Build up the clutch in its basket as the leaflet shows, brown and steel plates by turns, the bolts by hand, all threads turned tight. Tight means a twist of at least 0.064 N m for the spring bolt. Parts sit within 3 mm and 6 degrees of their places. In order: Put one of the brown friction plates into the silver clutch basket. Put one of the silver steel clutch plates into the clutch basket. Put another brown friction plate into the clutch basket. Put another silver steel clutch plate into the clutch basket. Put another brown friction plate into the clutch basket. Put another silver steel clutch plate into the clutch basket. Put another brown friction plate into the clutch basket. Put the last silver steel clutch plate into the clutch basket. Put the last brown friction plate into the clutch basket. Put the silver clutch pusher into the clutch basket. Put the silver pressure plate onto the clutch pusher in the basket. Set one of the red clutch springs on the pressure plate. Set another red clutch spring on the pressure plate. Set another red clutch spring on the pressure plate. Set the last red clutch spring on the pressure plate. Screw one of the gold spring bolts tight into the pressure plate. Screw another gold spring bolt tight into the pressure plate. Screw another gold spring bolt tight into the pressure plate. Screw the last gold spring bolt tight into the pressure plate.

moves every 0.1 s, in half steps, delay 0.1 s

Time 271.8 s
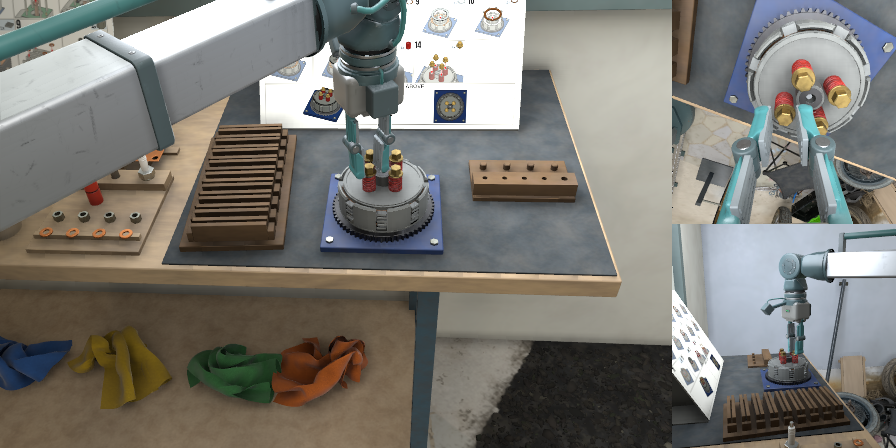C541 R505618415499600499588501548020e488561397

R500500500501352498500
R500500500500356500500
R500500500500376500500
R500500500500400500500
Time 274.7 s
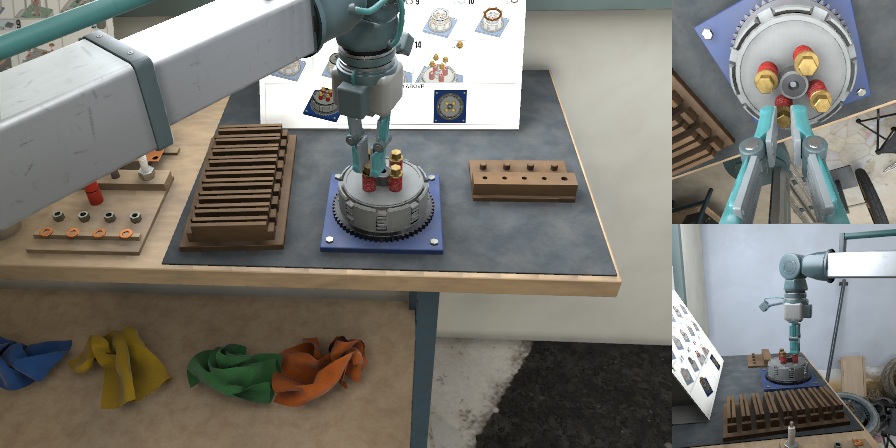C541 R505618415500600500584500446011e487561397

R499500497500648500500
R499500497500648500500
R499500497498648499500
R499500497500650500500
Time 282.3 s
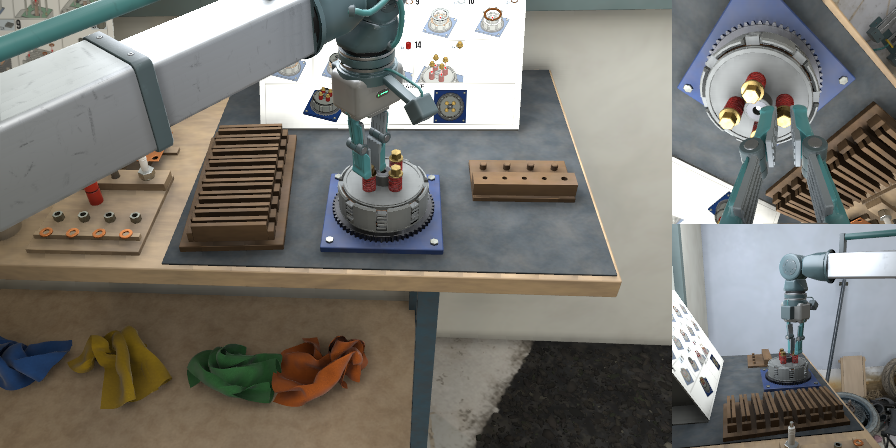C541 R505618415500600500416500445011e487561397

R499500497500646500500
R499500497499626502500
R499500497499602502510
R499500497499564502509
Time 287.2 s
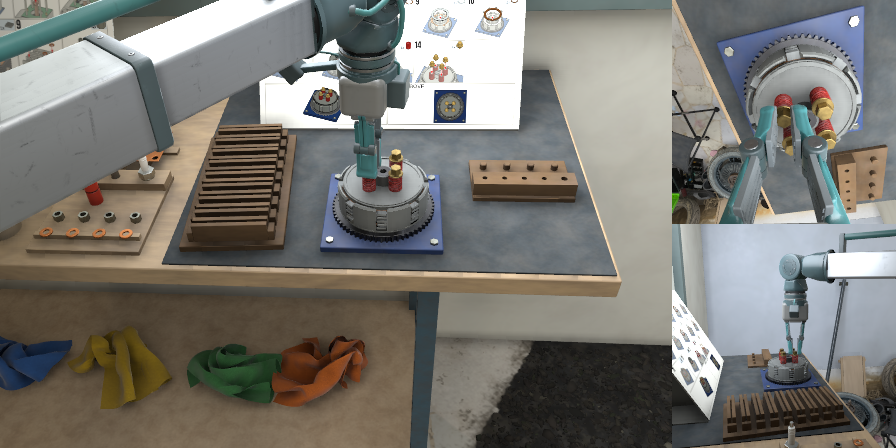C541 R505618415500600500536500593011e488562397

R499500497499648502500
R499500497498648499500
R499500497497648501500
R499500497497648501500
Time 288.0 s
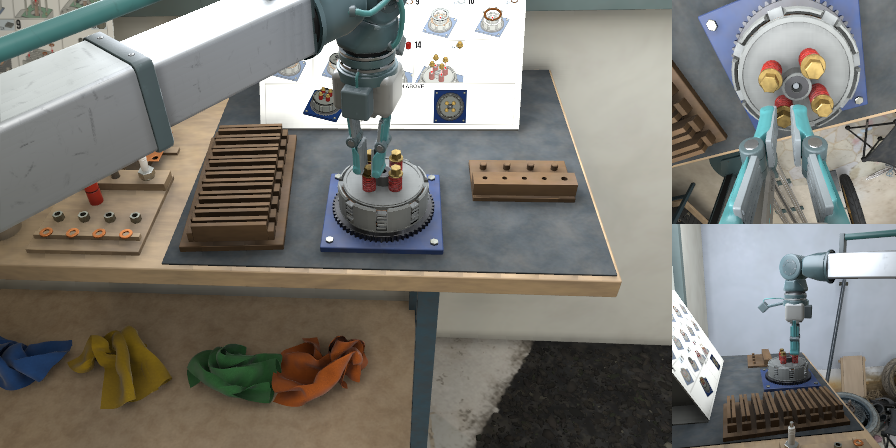C541 R505618415500600501589500455011e488562397

R499500497499650502500
R499500497499650502500
R499500497499648502500
R499500497499648502500
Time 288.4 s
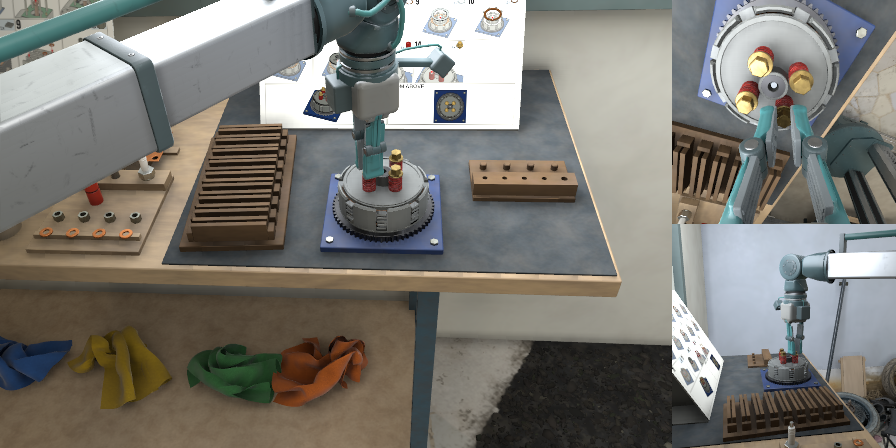C541 R505619415500600501526501403011e488562397

R499500497497644501500
R499500497497628501500
R499500497498606499500
R499500497500568500500
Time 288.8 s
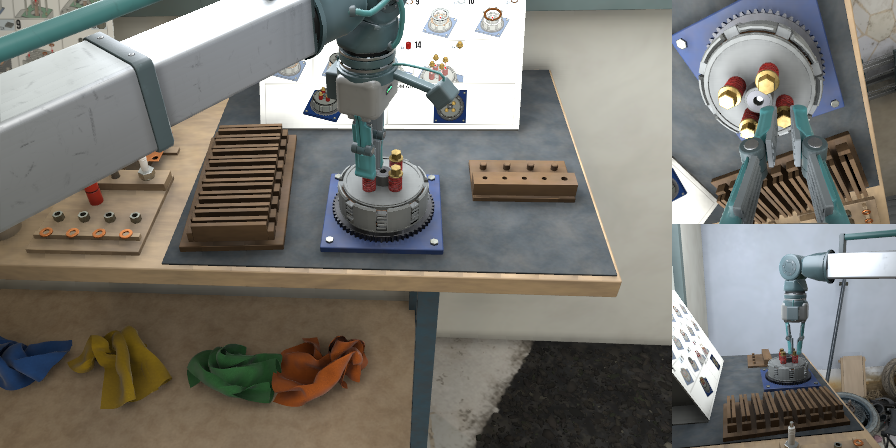C541 R505619415500600500451500413011e488562397

R499500497500536500500
hold
hold
hold
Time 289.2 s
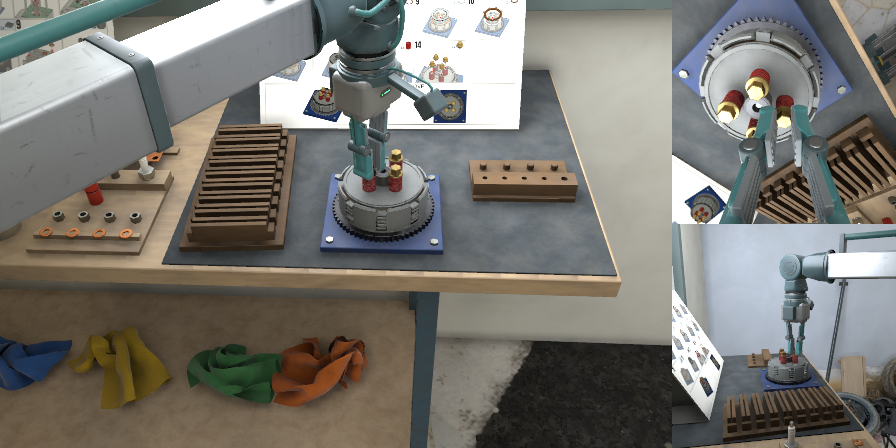C541 R505619415500600500434500425012e487562397

R498500499500536500500
R498500499499564502500
R498500499499564502500
hold
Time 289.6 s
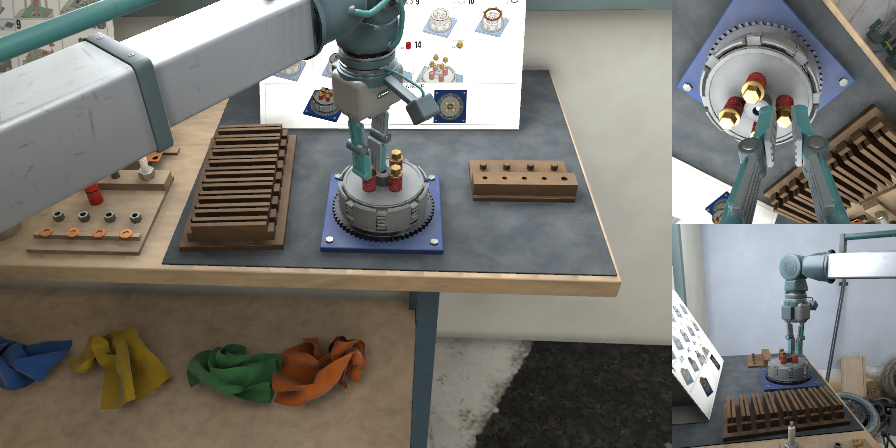C541 R505619415500600500420500440013e487562397

hold
hold
hold
R498500499500502500510
R498500499500502500507
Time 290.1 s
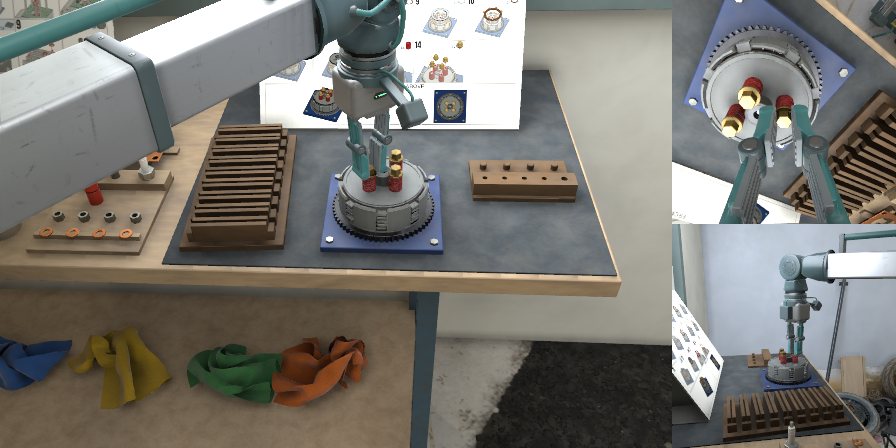C541 R505619415500600500414500449013e488562397

hold
hold
R500496500500500500520
R500474500
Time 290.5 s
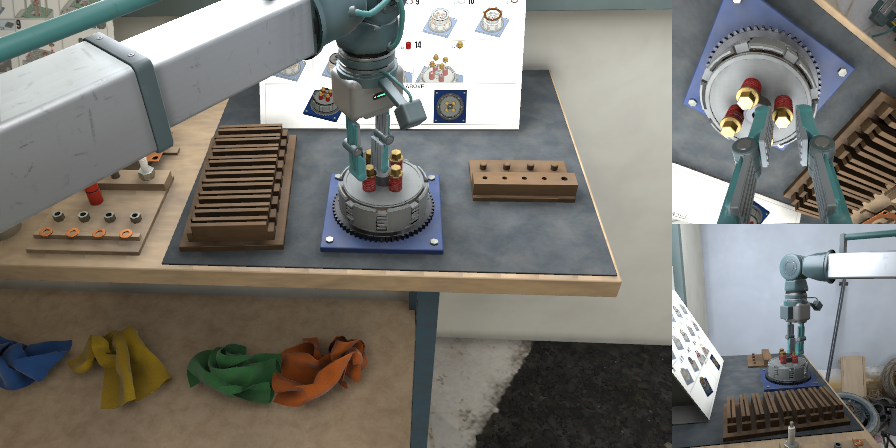C541 R505619415500600500414500450020e488562397

R496448495
R480422479
R465406462
R455396453
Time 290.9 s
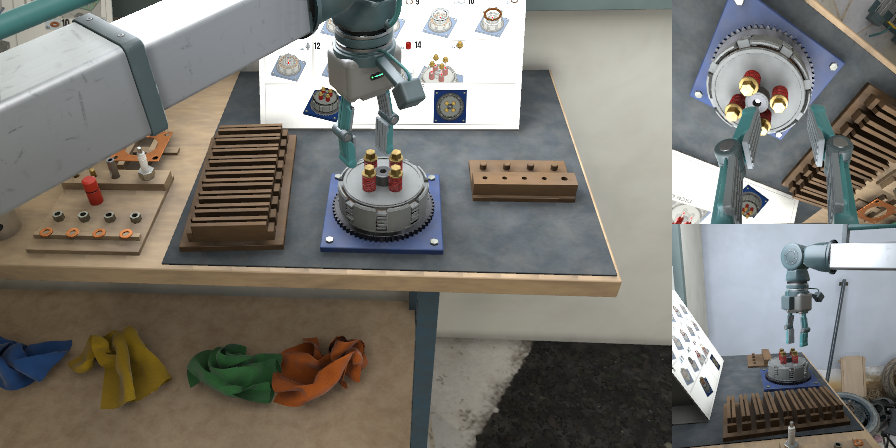C541 R503610413500600500414500450040e487556396

R453392452
R462402460
R470422470
R481452482
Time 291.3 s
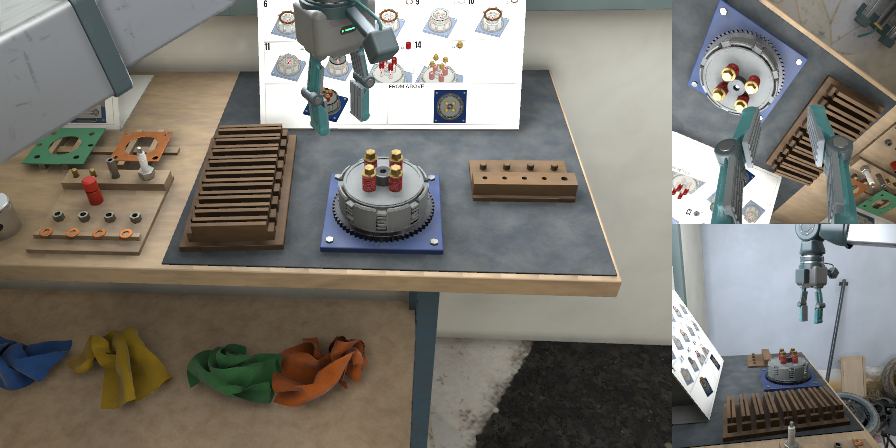C541 R496593406500600501414500450040e479541388

R491476492
hold
hold
hold
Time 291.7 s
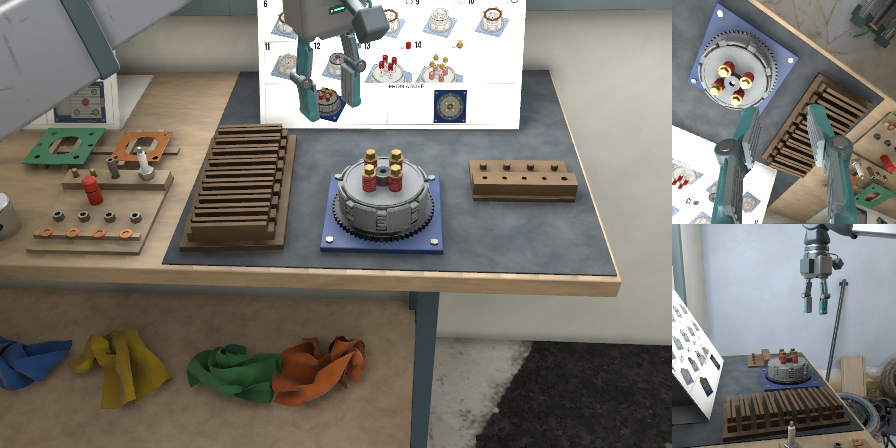C541 R494588404500600500414500450040e477536386

hold
hold
hold
hold
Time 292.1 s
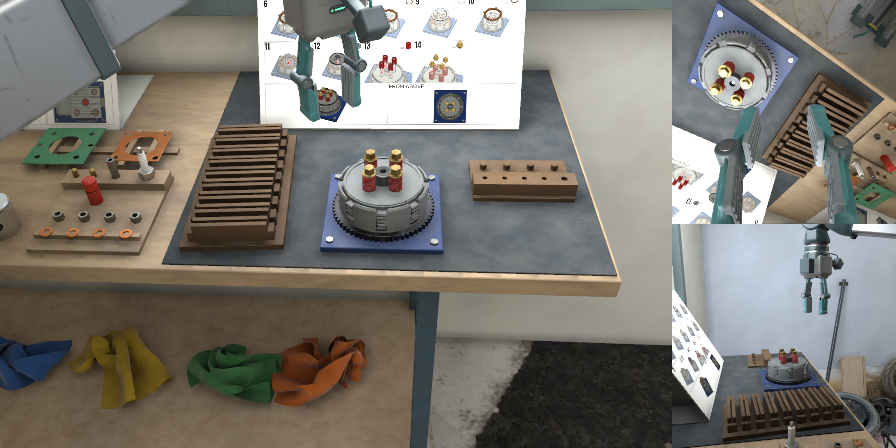C541 R494588404500600500414500450040e477536386

hold
hold
hold
hold
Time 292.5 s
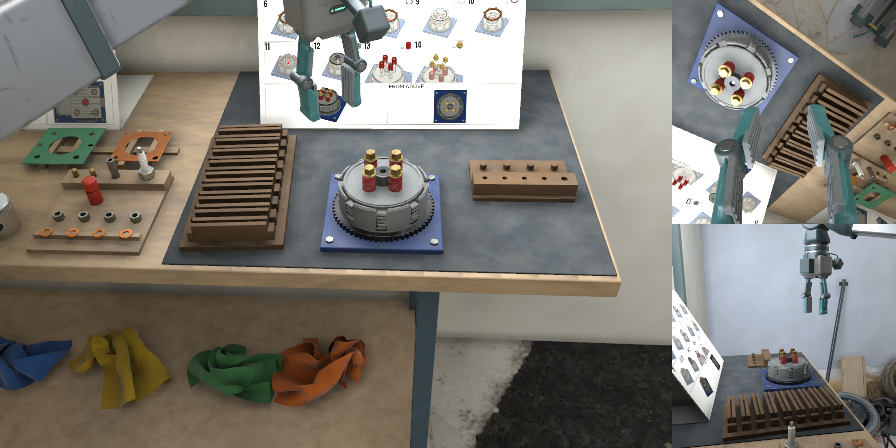C541 R494588404500600500414500450040e477536386

done
